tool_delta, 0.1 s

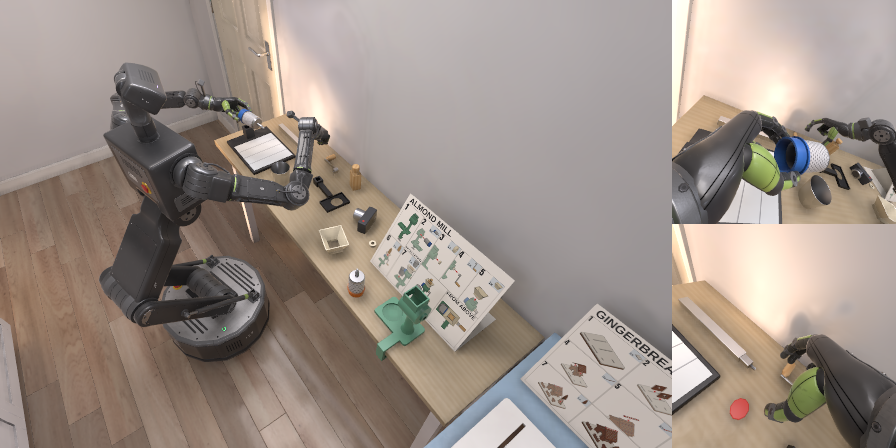R -101 1045 1396, -21 96 17, 59 -1 81, 72, tips 15 3 124, 24 90 125, 6 90 125, -10 40 66, -21 39 59. L -398 937 1460, 71 37 -60, -64 -1 -77, 45, tips 15 -15 124, 24 -77 125, 7 -75 125, -10 -42 56, -22 -42 51. Base. Camera 1166, 0 75 67, 100 0 0

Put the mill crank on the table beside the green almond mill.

R479519511503470512499t500500500i500500500m500500500r500500500l500500500 L500500500500500500485t504467491i498519496m500517495r500500500l501500500 B500500500
